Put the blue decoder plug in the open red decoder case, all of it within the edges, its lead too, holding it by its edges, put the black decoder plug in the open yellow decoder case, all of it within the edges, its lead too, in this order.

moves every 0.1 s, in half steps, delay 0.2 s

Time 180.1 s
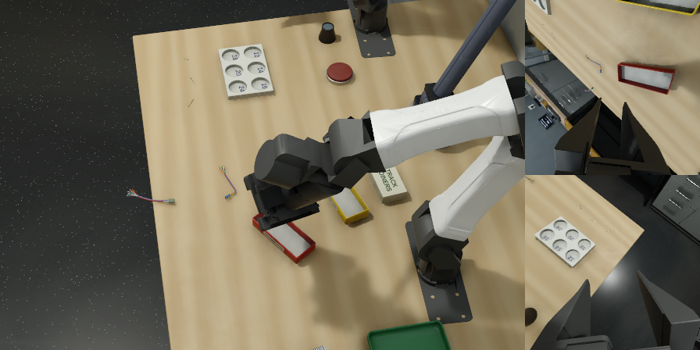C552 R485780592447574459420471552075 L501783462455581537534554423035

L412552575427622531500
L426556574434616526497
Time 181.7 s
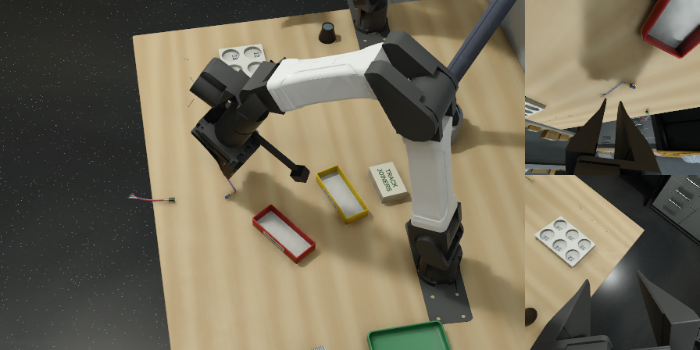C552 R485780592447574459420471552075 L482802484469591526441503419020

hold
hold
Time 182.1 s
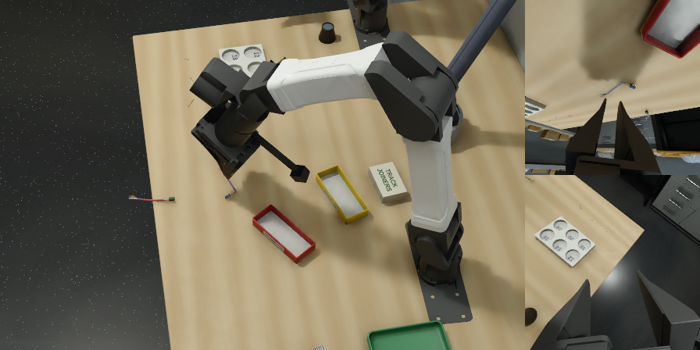C552 R485780592447574459420471552075 L482802484469591526441503419020

hold
hold
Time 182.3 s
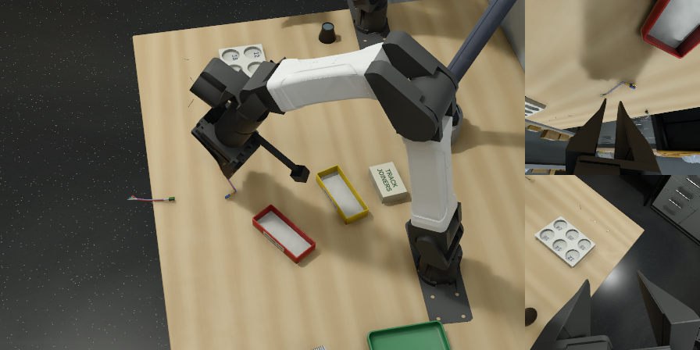C552 R485780592447574459420471552075 L482802484469591526441503419020

hold
hold
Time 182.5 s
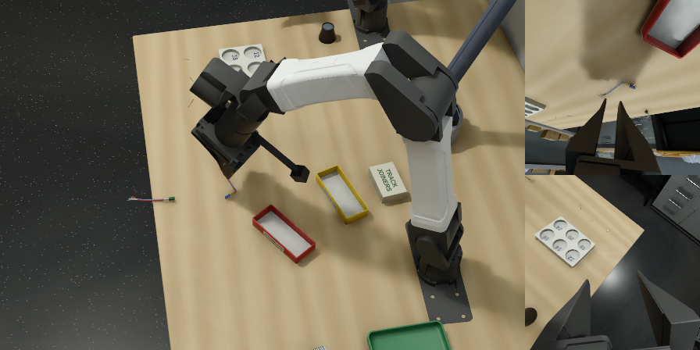C552 R485780592447574459420471552075 L482802484469591526441503419020

hold
hold
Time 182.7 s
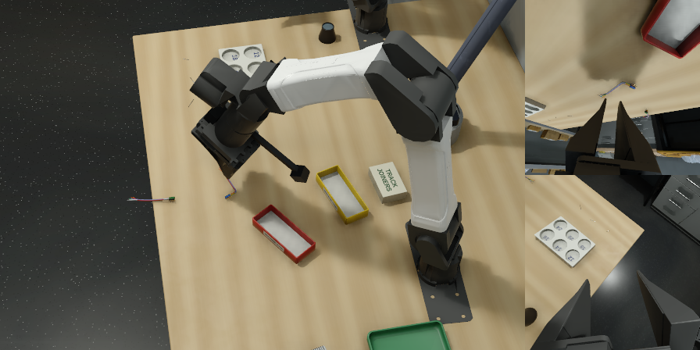C552 R485780592447574459420471552075 L482802484469591526441503419020

hold
hold
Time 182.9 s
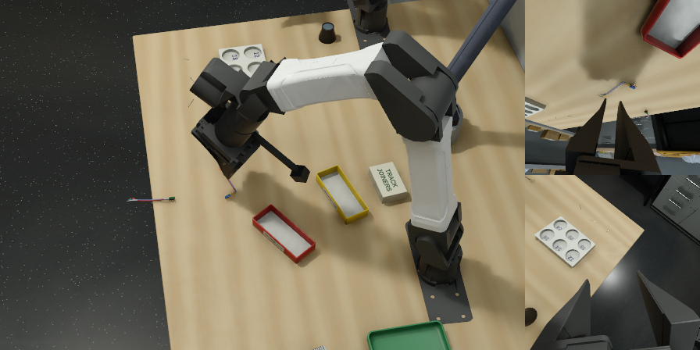C552 R485780592447574459420471552075 L482802484469591526441503419020

hold
hold
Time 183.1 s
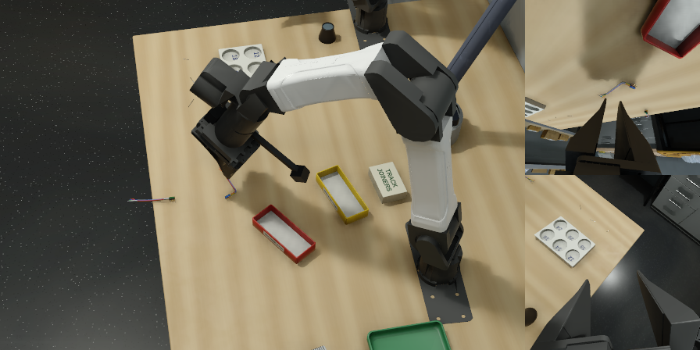C552 R485780592447574459420471552075 L482802484469591526441503419020

hold
L499512494494518499500
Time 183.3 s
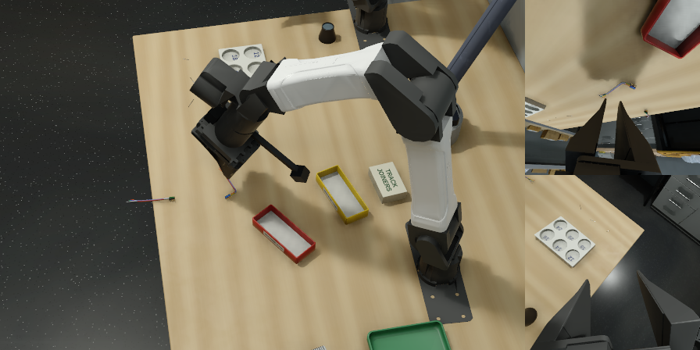C552 R485780592447574459420471552075 L482802484469591526441503419020

L494506487494536499500
L489508474492552498500
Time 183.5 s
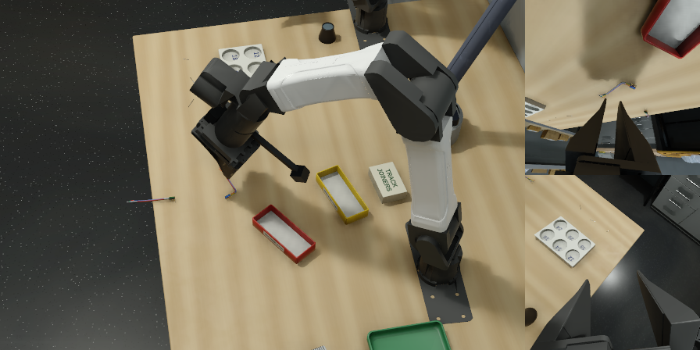C552 R485780592447574459420471552075 L482802484469591526441503419020

L484512463492562498500
L482526455494556499500
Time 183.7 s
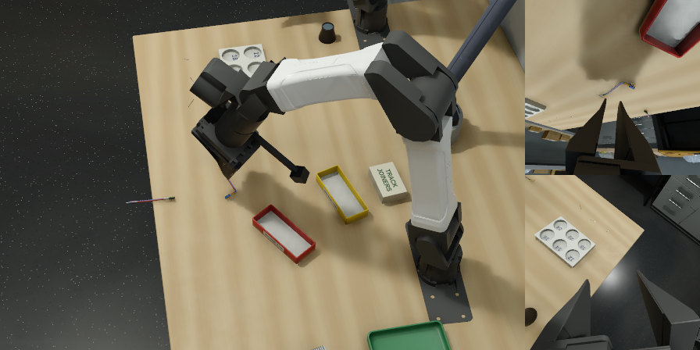C552 R485780592447574459420471552075 L482802484470592526438502422020

L484542456497546499500
L494550468498532497500
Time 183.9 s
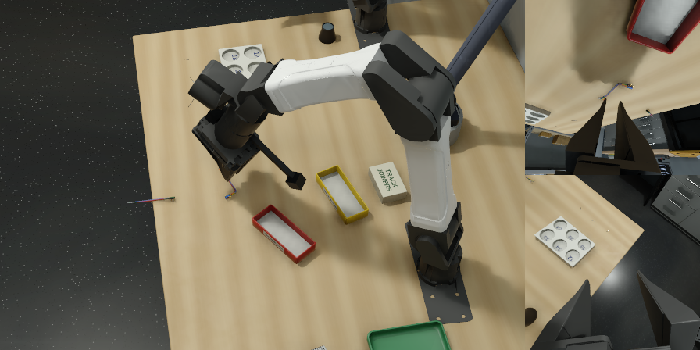C552 R485780592447574459420471552075 L481802482473592528429501429020

L503554482500518496500
L511552491
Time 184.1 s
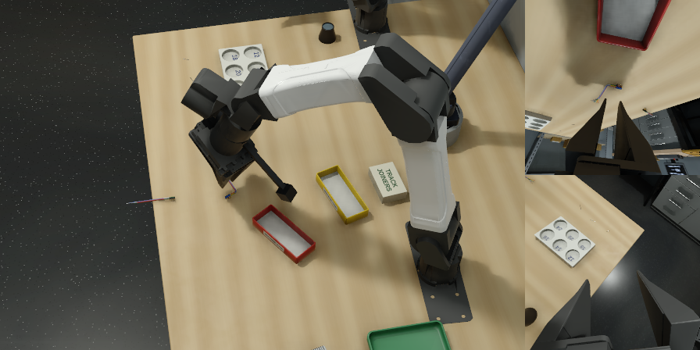C552 R485780592447574459420471552075 L479804478475592529423500436020

L511544495500506496500
hold
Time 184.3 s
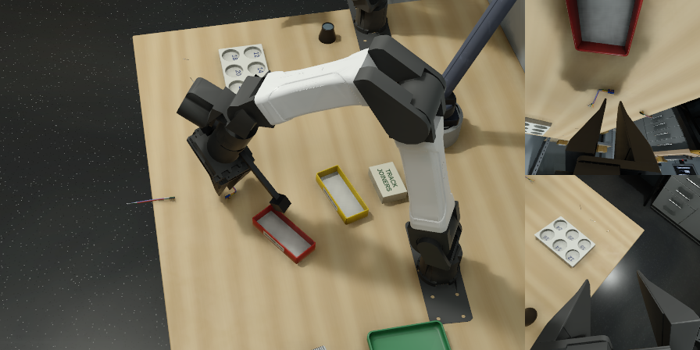C552 R485780592447574459420471552075 L479806477477593530421500439020

hold
L502526496501502497500
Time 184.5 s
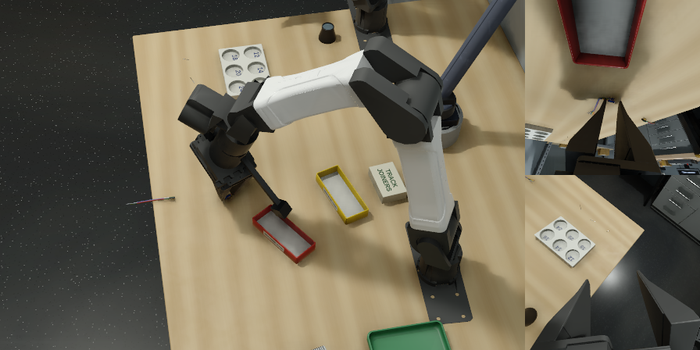C552 R485780592447574459420471552075 L480808477478593530420501440020

hold
hold
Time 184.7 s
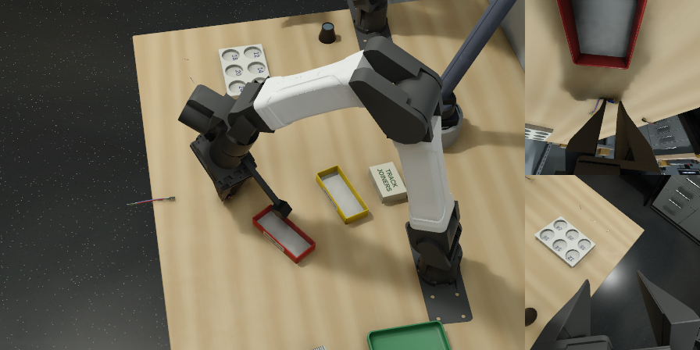C552 R485780592447574459420471552075 L480808477478593530420501440020

hold
hold
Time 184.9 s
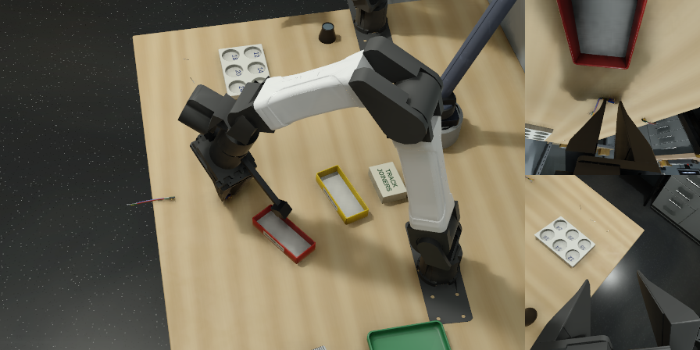C552 R485780592447574459420471552075 L480808477478593530420501440020

hold
hold
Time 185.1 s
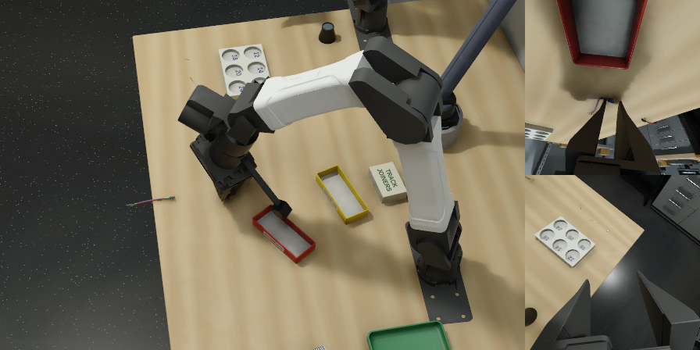C552 R485780592447574459420471552075 L480808477478593530420501440020

hold
hold
